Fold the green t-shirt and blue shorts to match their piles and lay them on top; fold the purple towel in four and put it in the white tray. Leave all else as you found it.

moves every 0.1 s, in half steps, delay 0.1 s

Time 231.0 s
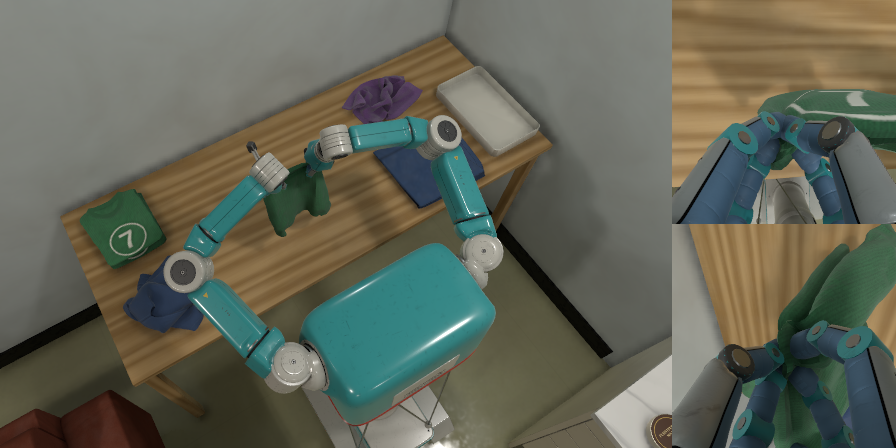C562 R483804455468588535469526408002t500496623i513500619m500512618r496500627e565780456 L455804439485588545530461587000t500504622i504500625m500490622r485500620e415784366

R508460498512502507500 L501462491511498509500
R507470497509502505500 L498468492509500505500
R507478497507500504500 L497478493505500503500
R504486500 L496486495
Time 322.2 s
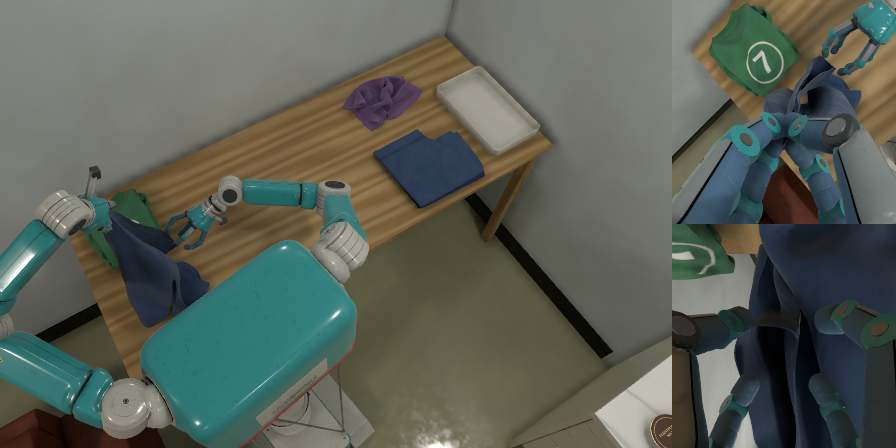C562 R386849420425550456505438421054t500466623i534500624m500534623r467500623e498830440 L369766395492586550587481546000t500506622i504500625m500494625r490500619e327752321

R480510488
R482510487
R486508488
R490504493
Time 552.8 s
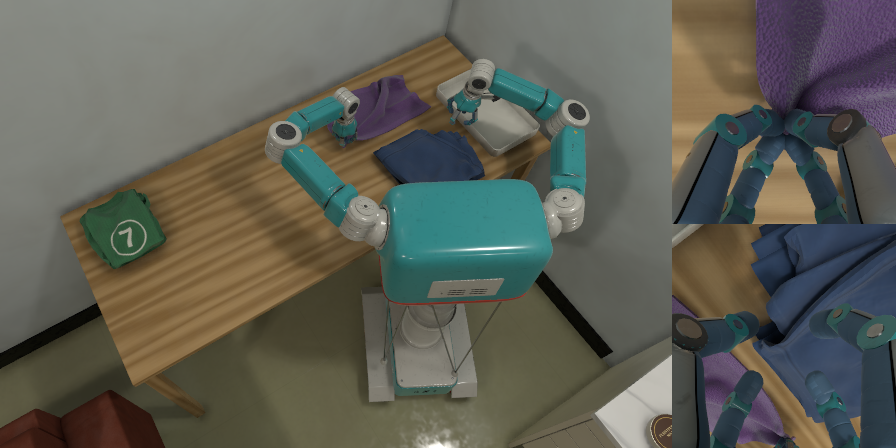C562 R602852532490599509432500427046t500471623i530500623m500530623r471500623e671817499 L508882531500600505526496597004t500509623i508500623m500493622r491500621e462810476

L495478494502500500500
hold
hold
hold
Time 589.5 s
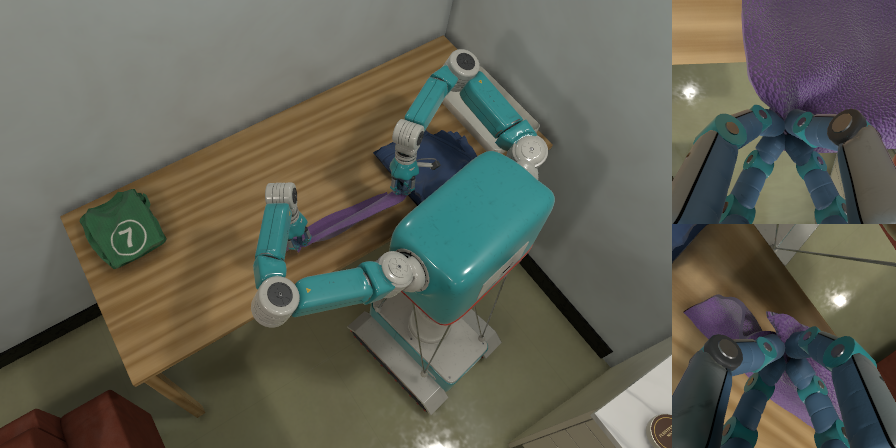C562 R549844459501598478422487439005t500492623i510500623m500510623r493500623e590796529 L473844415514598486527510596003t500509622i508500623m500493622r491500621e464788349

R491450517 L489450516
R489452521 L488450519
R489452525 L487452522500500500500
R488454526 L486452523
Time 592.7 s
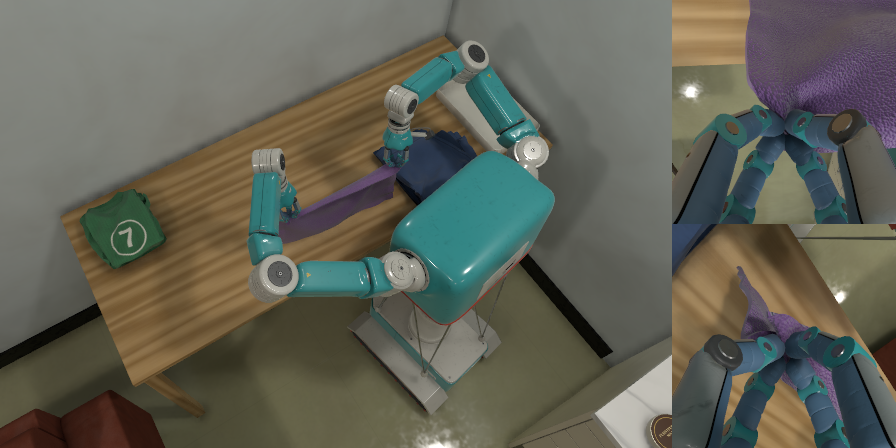C562 R543825469501598478422487439005t500492623i510500623m500510623r493500623e594787528 L467825425514598485527510596003t500509622i508500623m500493622r491500621e463782361

hold
R500500504 L497502502
R498502508 L494504506
R494506513 L491506512
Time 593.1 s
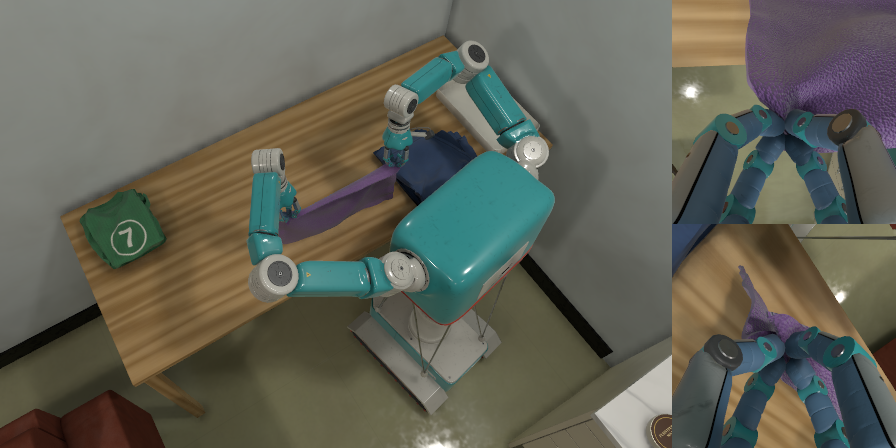C562 R543825470501598478422487439005t500492623i510500623m500510623r493500623e594787529 L466825425514598485527510596003t500509622i508500623m500493622r491500621e463782361

R491510517 L489510516
R490514522 L487514522
R486516527 L485516525
R484520531 L482520527
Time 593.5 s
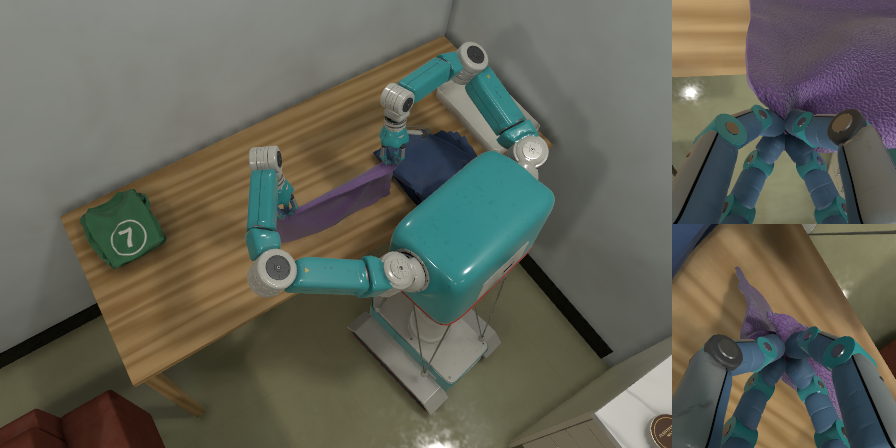C562 R540828474501598478422487439005t500492623i510500623m500510623r493500623e594789530 L464828430514598485527510596003t500509622i508500623m500493622r492500621e462783364

R483524534502500499500 L479524531501498502500
R483528534503500501500 L480526533e496504528
R483528534 L479528531502500503500e496504528
R483528534503500501500 L479528531
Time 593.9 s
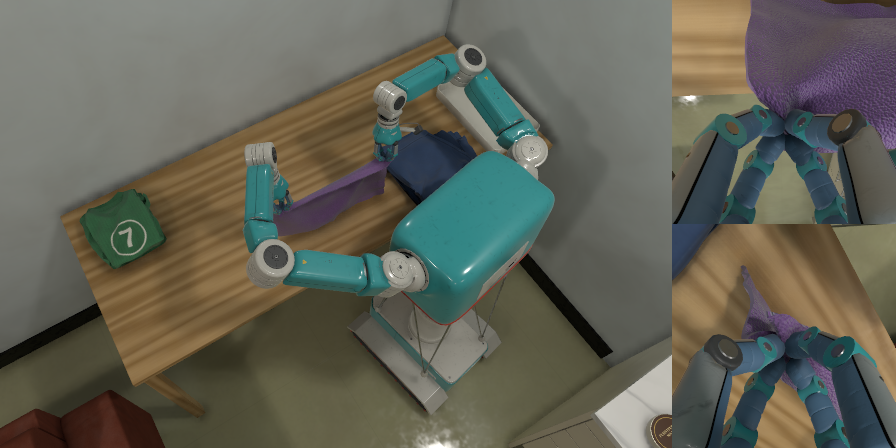C562 R536833481500598479422487439005t500492623i510500623m500510623r493500623e595793531 L460833437514598486526510596003t500509622i508500623m500493622r492500621e461784371

R483530534505500501500 L479530531504500502500
R483532534 L479530531
R485530533503500501500e503512505 L481530530504498502500
R485530533503500501500 L481530530
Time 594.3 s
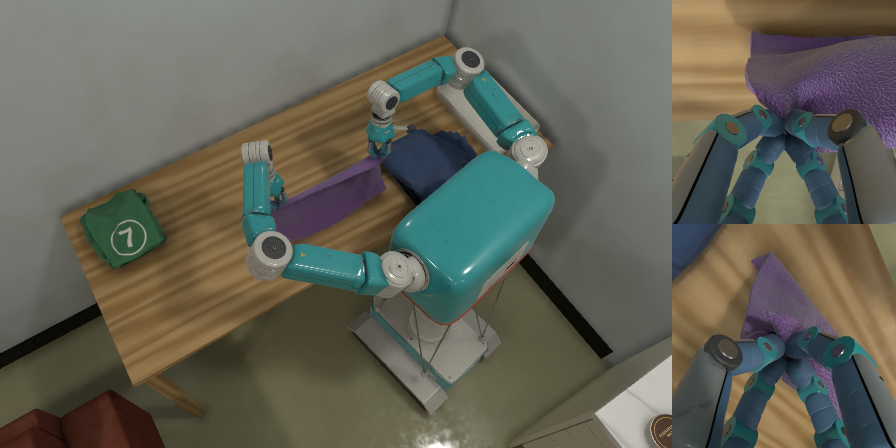C562 R532840488500598481422487438005t500492623i510500623m500510623r493500623e595797532 L456840444513598488527508596003t500509622i508500623m500493622r492500621e460787377

R483530534504500502500 L481532530502500503500
R483532534504500502500 L479532531502500503500
R483532534 L479530531502500503500
R485530533503500501500 L479530531
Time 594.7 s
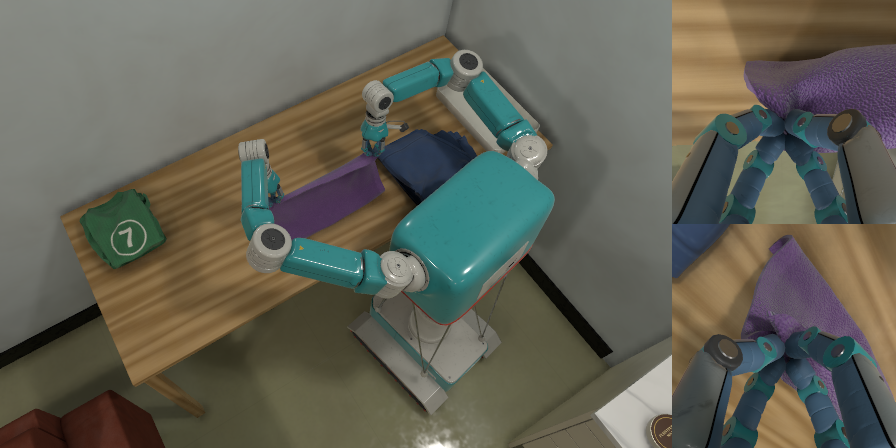C562 R528847495498598482422487438005t500492623i510500623m500510623r493500623e595800533 L452847451512599490526506596003t500509622i508500623m500493622r492500621e459790383

R485530533504500500500 L481530530504500502500
R483532534505500501500 L481532530
R484530531 L482530527502498503500
R487528529 L482528525502498503500
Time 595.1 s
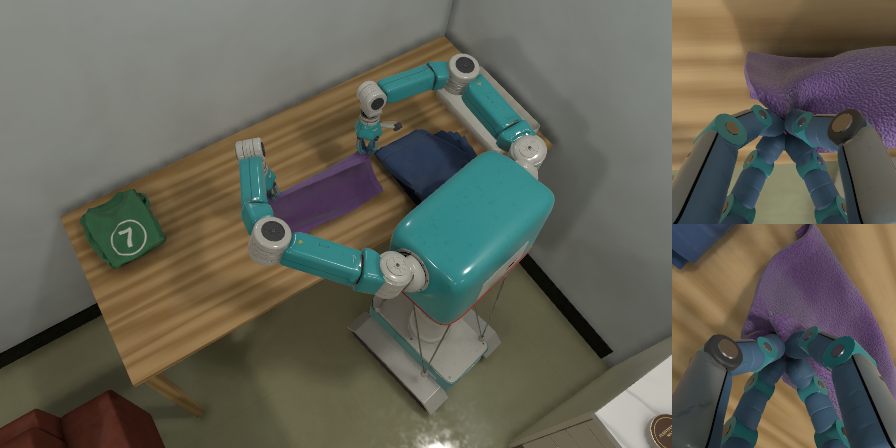C562 R524854502497599485422488438005t500492623i510500623m500510623r493500623e593804533 L448854458511599492526505596003t500509622i508500623m500493622r492500621e459794390

R488524526503500501500 L484522524
R490520522 L485518518
R494516518 L489516513501500502500
R497512514 L493512511
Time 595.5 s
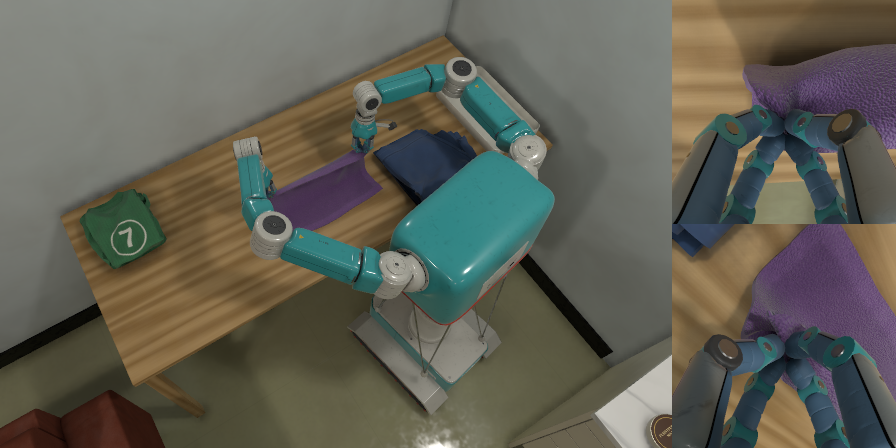C562 R521859507497599486423488438005t500492623i510500623m500510623r493500623e592808533 L445859462510599493526504596003t500509622i508500623m500493622r492500621e459798396

R498508508503500501500 L494508506
R499504505 L495502503
L497500499501500502500
hold
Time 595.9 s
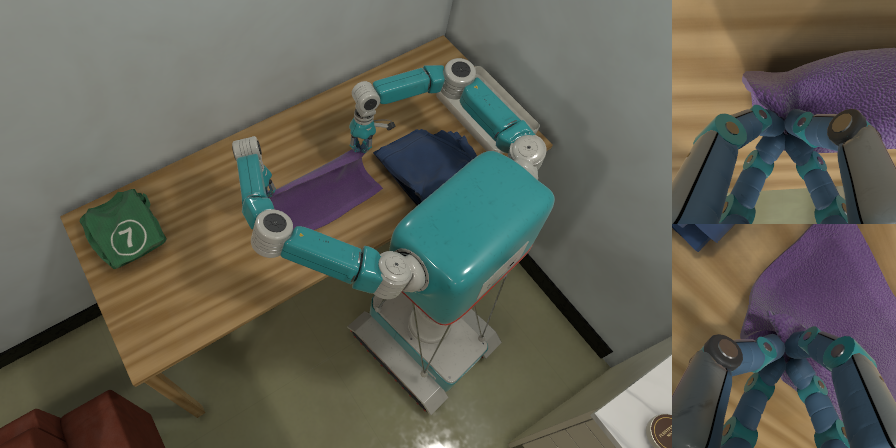C562 R520860508496599486423488438005t500492623i510500623m500510623r493500623e592809533 L444860464510599493526504596003t500509622i508500623m500493622r492500621e459799398

hold
hold
hold
R500502504 L497502502
R498506508 L495506508501498502500
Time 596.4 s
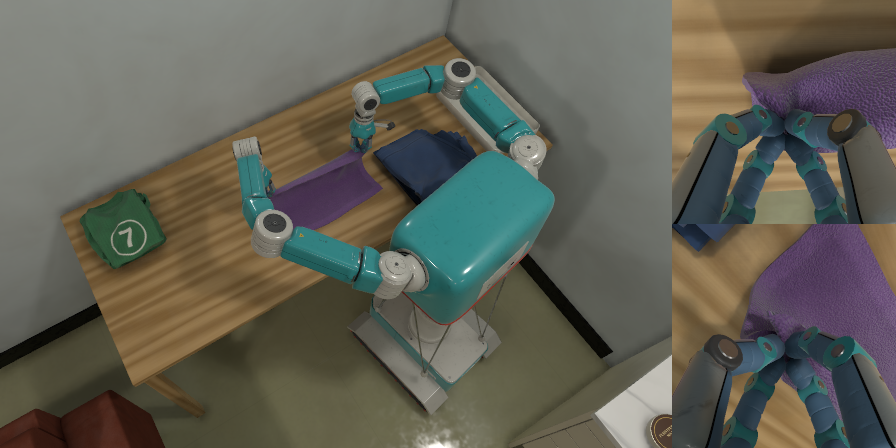C562 R520860508496599486423488438005t500492623i510500623m500510623r493500623e592809533 L444860464510599494526503596003t500509622i508500623m500493622r492500621e459799398

R494510513503502501500 L496510512502498503500
R493514516505500501500 L494514513502500503500
R496520512505500501500 L496518512505500504500
R496524509507500503500 L496522509507500503500r537500460
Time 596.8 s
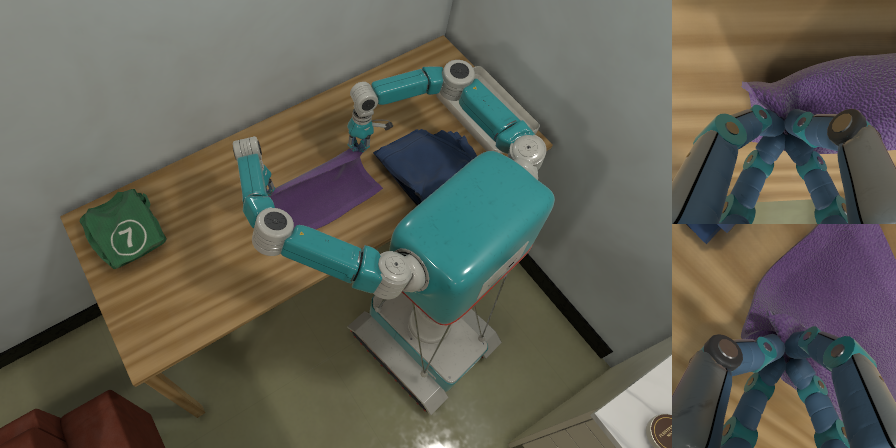C562 R519863511495599488423489438005t500492623i510500623m500510623r493500623e591810533 L443863467508600496526502597003t500509622i508500623m500493622r492500621e459801400

R503526501508500505500 L502524499508500505500m500538458e496502489
R507526489508500505500 L507526489508500505500
R514522480508500505500 L513522478508498505500
R517520474508500505500e508496505 L514522473508498505500
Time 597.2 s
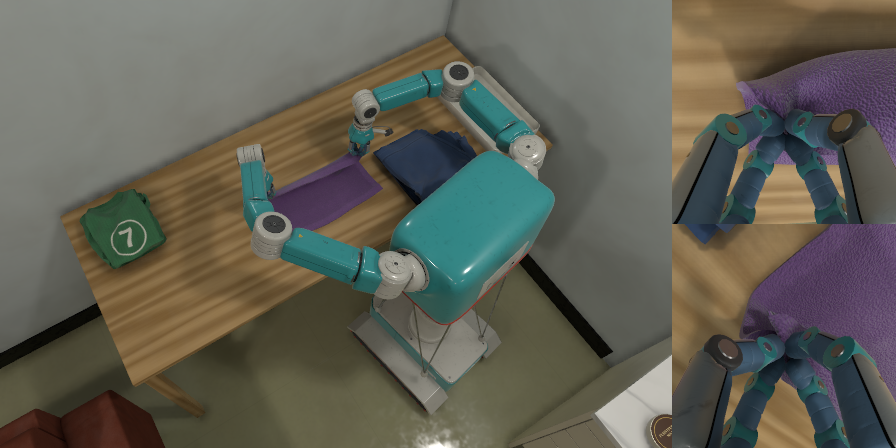C562 R519869510492599493423490437005t500492623i509500623m500510623r493500623e592812533 L444869467505600501526498597003t500509622i508500623m500493622r492500621e459802397

R518518473507502503500e508500505 L517518471
R517516471e504504502 L517514471504500502500
R519516470504500502500 L516516469504500502500
R519514470 L516514469504500502500
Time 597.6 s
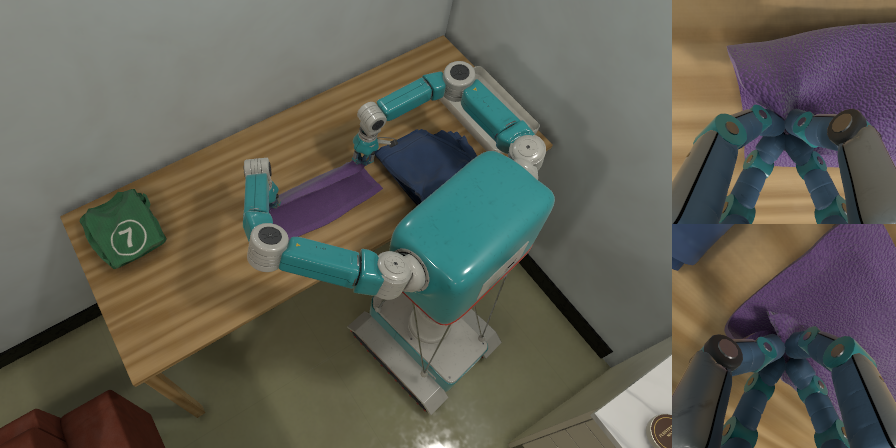C562 R522874504490599497422490438005t500492623i509500623m500510623r493500623e593813534 L447873461503600505526495597003t500510622i508500623m500493622r492500621e457802389

R518516473504500502500 L518516468504500502500
R518518473504500502500 L517516471504500502500
R517518471505500501500 L516518472504500502500
R517518471505500501500 L516518472504500502500
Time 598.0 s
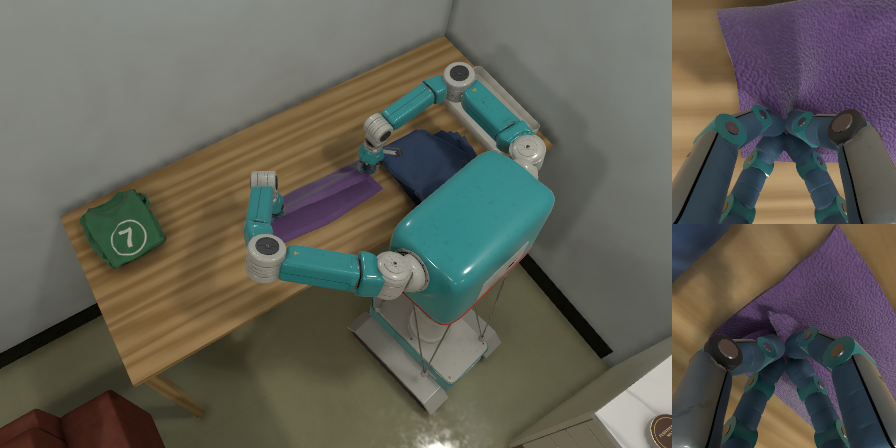C562 R526878498488599500423491437005t500492623i509500623m500510623r493500623e594814535 L451878455502600508526492596003t500510622i508500623m500493622r492500621e456802382

R517518474504500502500 L514518473504500502500
R514516477 L513516476
R512514481503500501500 L511514479502498503500
R510510482503500501500 L509512483
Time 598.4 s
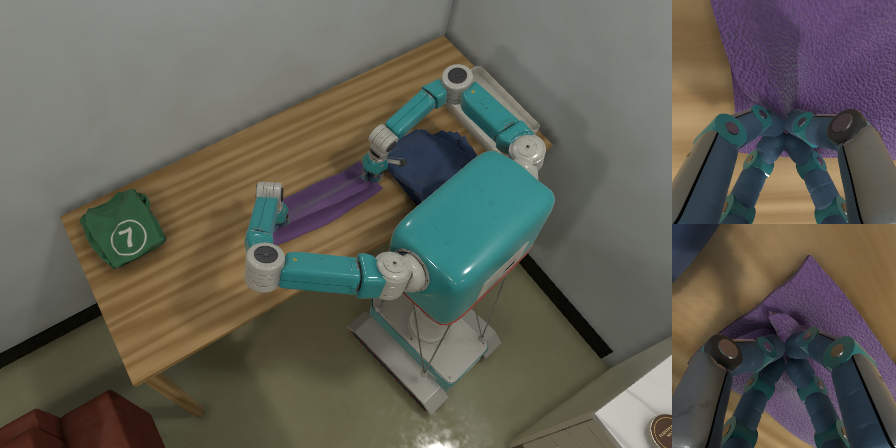C562 R529882493487599502423491437005t500492623i509500623m500510623r493500623e593816534 L454882449500600510526490596003t500510623i508500623m500493622r492500621e455802376

R509506488 L507506489503500501500
R505504492501500502500 L507504491
R504502495
L501498497
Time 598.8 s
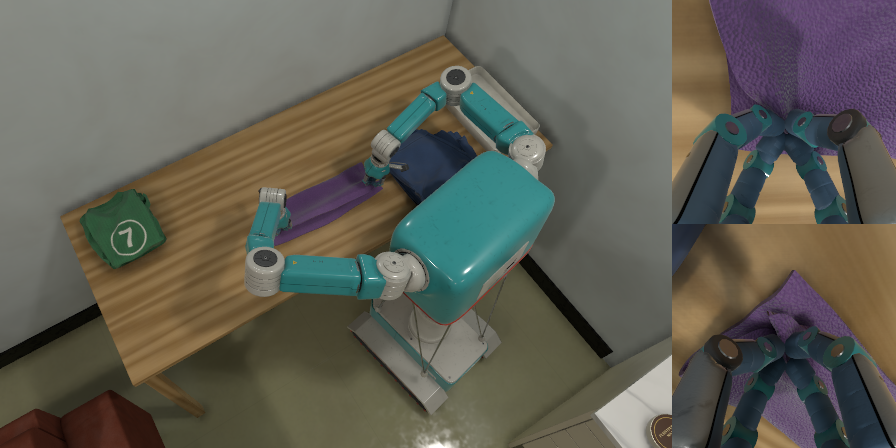C562 R530884491486599503423491437005t500492623i509500623m500510623r493500623e592817534 L455884447499599511526489596003t500510623i508500623m500493622r492500621e455803374

hold
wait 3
R503500498501500497500 L502500496
R504504495 L505502492498500501500
R505506490501500495500 L504506488496500500500
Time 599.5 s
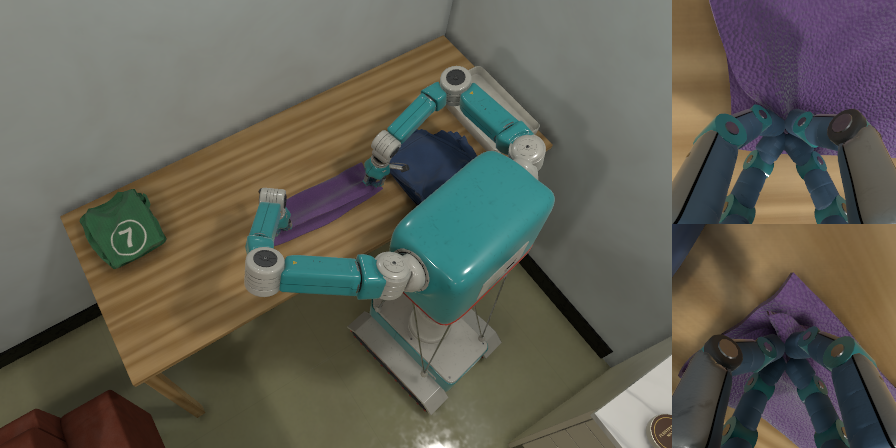C562 R531884491487599503423492437005t500492623i509500623m500510623r493500623e592817534 L455884447499599511526489596003t500510623i508500623m500493622r492500621e455803374

R507508489500500493500 L505508485496500500500
R507510489499500491500 L507512484495500499500
R507510489500500493500 L507510484
R505508490500500496500 L504508488497500499500
